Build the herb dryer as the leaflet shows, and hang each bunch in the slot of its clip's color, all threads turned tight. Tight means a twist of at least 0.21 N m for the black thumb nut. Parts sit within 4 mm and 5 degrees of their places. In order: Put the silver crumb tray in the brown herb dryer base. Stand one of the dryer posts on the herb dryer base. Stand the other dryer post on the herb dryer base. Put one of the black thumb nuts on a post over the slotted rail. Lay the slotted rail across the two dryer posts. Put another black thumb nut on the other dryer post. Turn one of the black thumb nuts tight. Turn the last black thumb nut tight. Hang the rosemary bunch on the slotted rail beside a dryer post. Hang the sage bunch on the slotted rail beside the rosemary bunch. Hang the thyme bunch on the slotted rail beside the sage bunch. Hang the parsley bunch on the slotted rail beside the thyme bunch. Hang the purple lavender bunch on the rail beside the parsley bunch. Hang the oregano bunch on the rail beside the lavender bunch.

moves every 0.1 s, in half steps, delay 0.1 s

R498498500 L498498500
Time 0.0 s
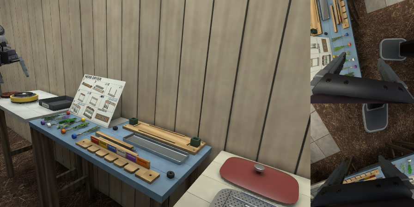C515 R376539398500600500434500575094e322443378 L336541479539591485418526449094e269445458

B501498500
B505495502
B510489503
B515483505
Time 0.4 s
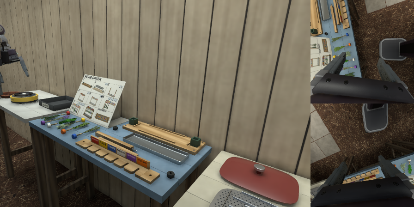C515 R378538399500600500434500575094e323443378 L337541479539591485419527449094e270445457

B519478507
B524473508
B529468509
B532464510
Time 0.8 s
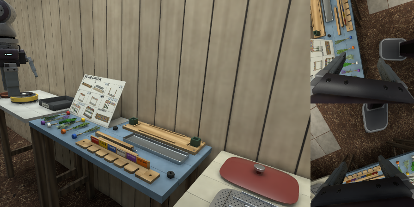C515 R392539399500600500433500574094e336443377 L349541479539591486420527447094e281445456

B536460512
B539456513
B542453514
B544451514
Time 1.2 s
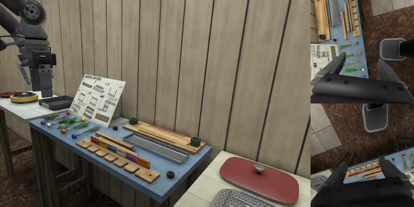C515 R416539401500600500430500571094e359443377 L370541479540591487422527444094e302445453

B546449515
B547447515
B548446516
B548447516
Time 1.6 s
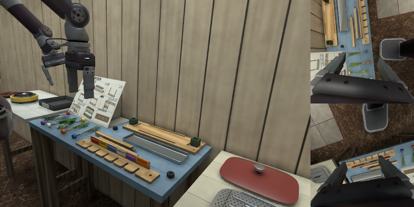C515 R446539404500600500427500568094e390443378 L397541480540591489424526440094e329445451

B548447516
B548447515
B546449515
B544452514
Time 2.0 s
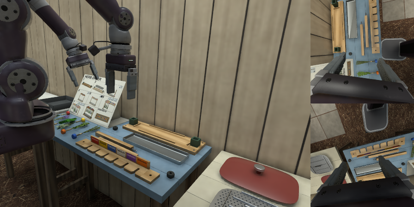C515 R477539409500600500424500564094e422443380 L424541483541591491427526437094e358445451

B541454514
B538457513
B535460511
B532465510
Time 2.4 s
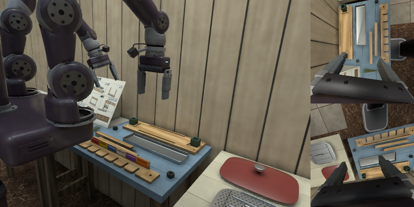C515 R503539414500600500421500561094e450443383 L447541486541591493430526434094e382445451

B528469509
B523474508
B519479506
B514484505
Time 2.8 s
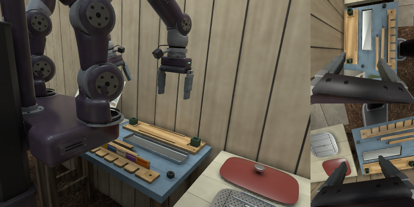C515 R519539418500600500419500559094e468443386 L462541488541591494431526432094e399445452

B509489503
hold
hold
hold
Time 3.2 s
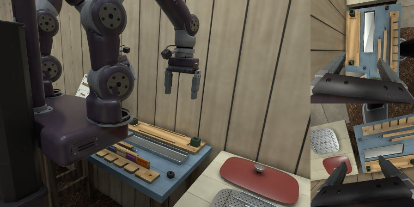C515 R524539419500600500419500559094e475443387 L466541489541591494432526432094e405445452

hold
hold
hold
hold
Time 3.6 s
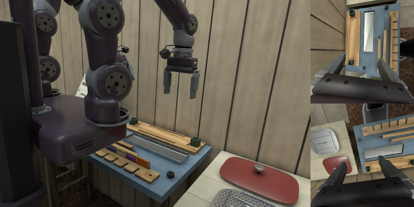C515 R523539419500600500419500559094e475443387 L466541489541591494432526432094e405445452

hold
hold
R510504500 L501508496
R524512501500504500500 L506522491
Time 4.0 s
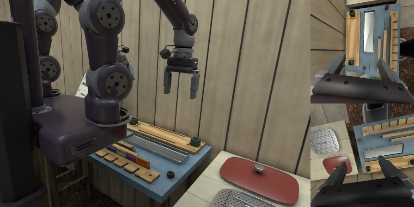C515 R524539419500600500419500559094e475443387 L466541489541591494432527432094e405445452

R534516503504526499500 L518540483498498500500
R538518506509548498500 L526558473494498499460
R538516506513566497500 L535574460490496500460
R536516505517576497460 L545586450484494499460
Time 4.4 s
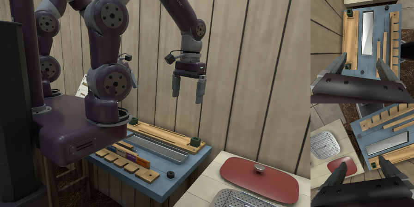C515 R531543420501600504436498577094e481444390 L470552484541591492433524430073e411448456

R532514504516578499460 L551590441482494498462
R529512506518578502460 L556586438480492498500
R529512506520578504474 L561580431478492498500
R527512506519576506500 L566574430478492498500
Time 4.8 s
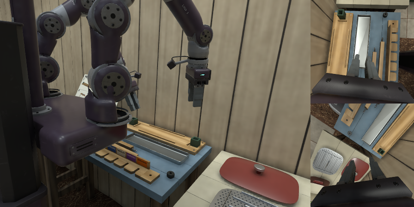C515 R539546421506599515490486598029e485445390 L482572471541589481436513424020e427459463

R525510505518576510500 L566564428480492498500
R525510505520576510500 L563558431484494499500
R524508505522576513500 L548554447488496498500
R524508505523574515500 L532548464492496498500
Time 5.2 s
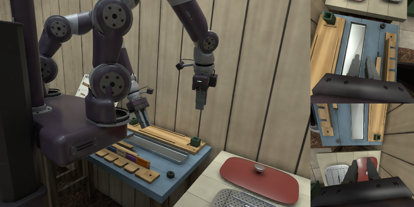C515 R545549422510596525547474584028e489447391 L496587456542586471440502420020e442473461

R524508505523572515500 L516538481
R524510505525572517500 L506526493498500498500
R525510505527574520500e529506500 L500512500
R527508508526572522500e531508500 L498502500
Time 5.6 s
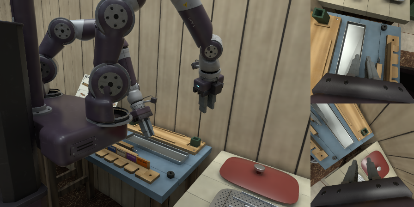C515 R551552423515593535587471540028e494448390 L499594452542585469441500420020e448481460

R529510506526570524500e531512498
R531512506527568526500e531516498
R531510506526562524500e533516497
R530510504522552521500e531516498
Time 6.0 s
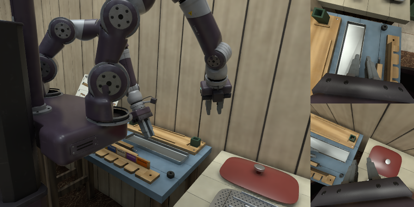C515 R558555424519588544598487485028e501451390 L499595452542585469441500419020e449482461

R522508502517536516500e525514499
R514504503511522508500e516510499
R506500501505510503500e508504500
hold
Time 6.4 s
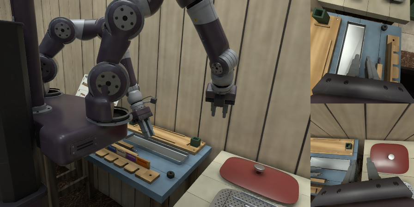C515 R563557425521585548592500461028e507454389 L499594452543585469441500419020e449482461

hold
hold
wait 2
R494496501 L496498499
hold
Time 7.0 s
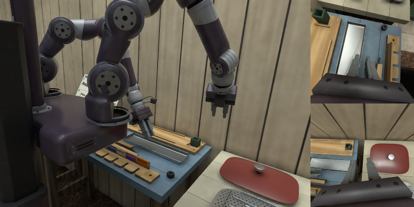C515 R563557425521585549592500460028e507454389 L499595452543585469441500420020e449482461

R494496499
hold
hold
L498510500498498500500
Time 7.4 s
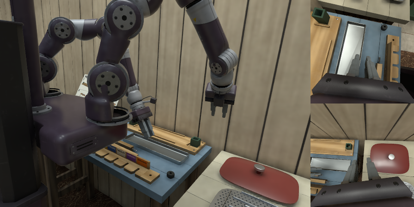C515 R563557425521585549592500461028e507454389 L499594452543585469441500420020e449482461

L498522500
L498534500
L498542500
L498544500
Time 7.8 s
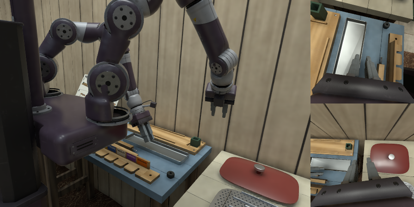C515 R563557425521585549592500461028e507454389 L499600452543585469441499419020e450486461

L498544500
L498536500
L498526500
L496514499
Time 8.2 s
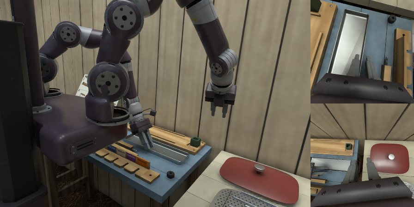C515 R563557425521585549592500461028e507454389 L499609452543585468441499419020e453494462

hold
hold
L498498502500500498480
hold
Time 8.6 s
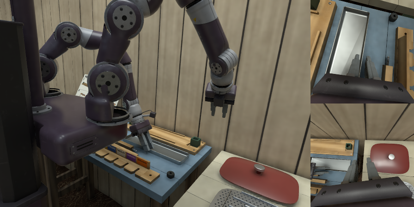C515 R563557425521585549592500461028e507454389 L499611452543585469441500419020e453496462

L498498500500500500500
hold
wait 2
L498488500
L498474500
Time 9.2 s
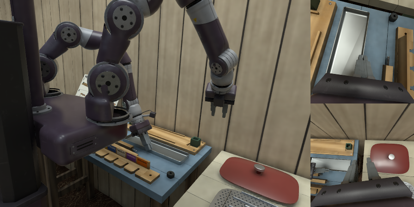C515 R563557425521585549592500461028e507454389 L499611452543585469441500419002e453496463

L497454504
L498436510
L494432527
L494438548
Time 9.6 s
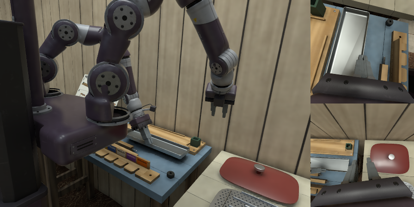C515 R563557425521585549592500461028e507454389 L499602453543585469442500419002e450488462

L495456573
L500474590
L507494585
R498498500 L510510571
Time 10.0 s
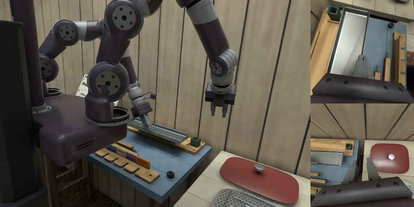C515 R563557425521585549592500461028e507454389 L499592468543585468441499419002e447482471

L511516547
L509512526
L504504509
L500500502
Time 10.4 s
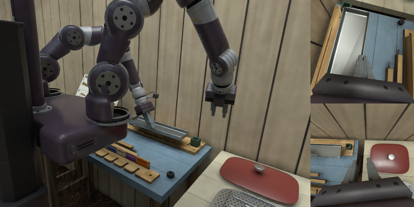C515 R563557425521585549592500461028e507454389 L502595479543585468441499419002e448487477

hold
hold
L503504507
L511510517
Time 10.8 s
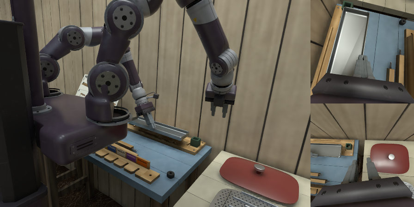C515 R563557425521585549592500461028e507454389 L502596480543585469441500419002e448487477

L518518530500500498500
L524522540
L521526535
L516524524502500498500
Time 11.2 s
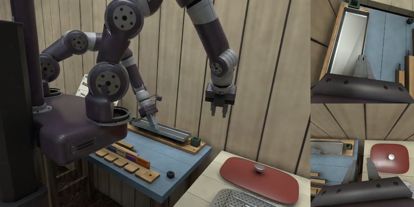C515 R563557425521585549592500461028e507454389 L507600486543584468441499419002e450493481

L508518512
L499516504
L496512499
L498508500
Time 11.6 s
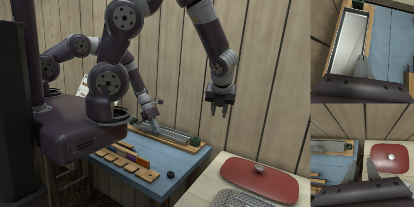C515 R563557425521585549592500461028e507454389 L509605488543585469441500419002e451499483

L498504500
hold
hold
R487504503 L496498499500500500512
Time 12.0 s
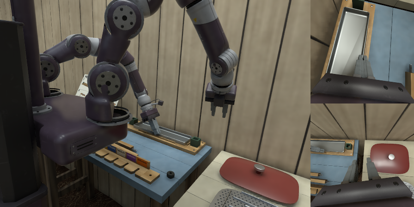C515 R563557425521585549592500461028e507454389 L509606488543585469441501419002e452500483

R474514509 L498496500
R450530516498494500500 L498486500
R428542522496484499500 L496470499
R404550531494474499500 L489454502
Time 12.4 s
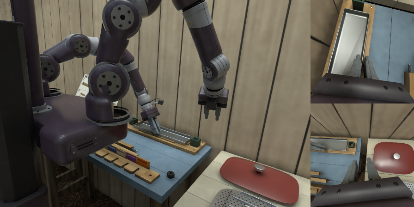C515 R555562428519585548593499464028e506454391 L509604488543585469441501419014e451499483

R388556536492468500500 L481444504
R378556538492460500500e488520536 L458452508502500502500
R372552539492454500500e489520543 L434464513503500505500
R369546540494450501500e482522545 L410474518503500507500
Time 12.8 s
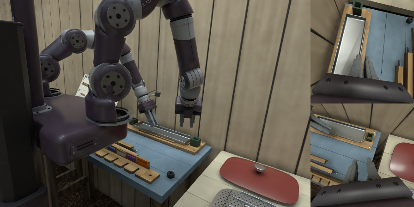C515 R531574436507588546599498490028e503458397 L502594490543585470441501419014e447490482

R369542542495448503500 L393480523504500509532
R365538542497446504500 L385484523506500511500
R365532542501446504500 L385486523508502512500
R365528540503446505500 L385486525507502514500e450460514
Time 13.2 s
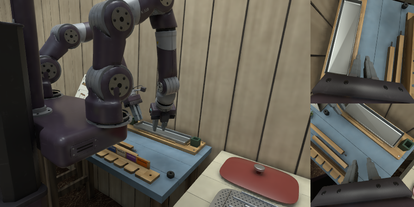C515 R503583446488590542596499528028e498463407 L480590495538589474442501419014e436480484

R363524541505446507500 L383486525509500516500
R363520541507448507500 L383484525509500516500
R363518539509452508500 L383482523509500516500
R370518538509460508500 L385478523509500516500
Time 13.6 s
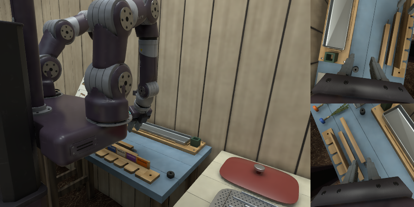C515 R475589455470589536578501562028e488469420 L455587502529594480442501419046e423472486

R378520536509466508500 L385476523509500516500
R400522530507474506500 L386474526510500518500
R426526524505482505500 L387470524510502518500
R459528512505490505500 L389466524509502516500
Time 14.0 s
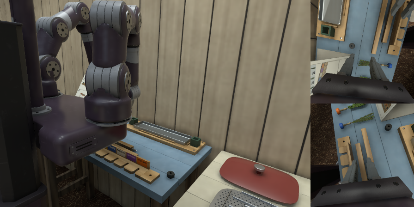C515 R452595463460586531562500579028e475476429 L431581508519597487442501419046e411464485

R482524507504496503500 L389466522509500516500
R493514503 L389462522509500516500
L391458523509500516500
L393454523507500514500
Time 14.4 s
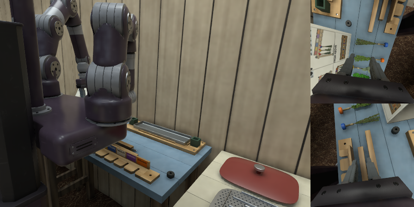C515 R448600464458585531559500581028e472482432 L407574514510599494441501419046e398458481

L396452519505500513500
L406454519506500511500
L421458516504500511500
L442466513502500509500
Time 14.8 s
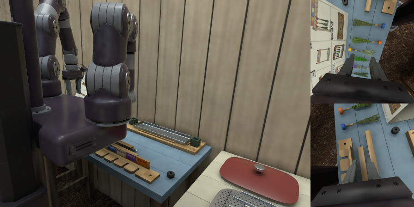C515 R448599464458585531559500580028e472482432 L386564519503600499441501419046e389453475

L464478507
L483488503502500502500
hold
hold
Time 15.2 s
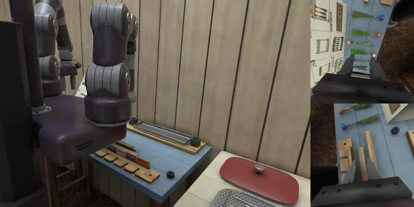C515 R448599464458585531559500580028e472482432 L379560521501600500442501419046e387452473

hold
hold
hold
R503500495 L503496495
R505500495
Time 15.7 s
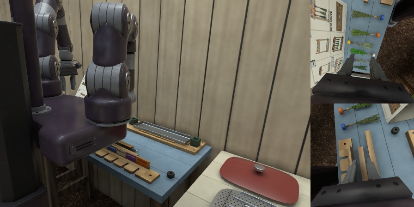C515 R448599464458585531559500580028e472482432 L379560521500600500441500419046e387452473

L503498496
hold
hold
R501506494
R504514489
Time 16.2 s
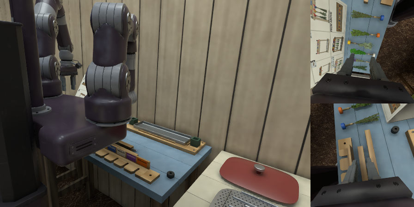C515 R448600464458585531559500580028e472482432 L380560520500600500441500419046e387452473

R506526491
R503536495
R500542498
R500540498500500498500
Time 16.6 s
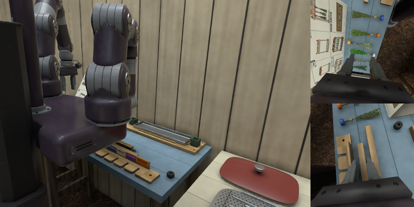C515 R449605463457585531559500581028e473487434 L380560520500600500441500419046e387452473

R502532498
R502522498
R501512496
hold
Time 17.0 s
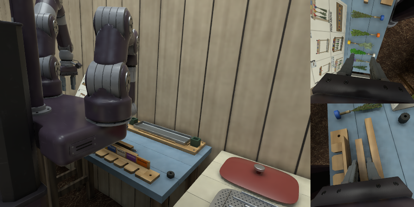C515 R449613463458585531559500581028e473494436 L380560520500600500441500419046e387452473

hold
R500498498500500500488
hold
hold
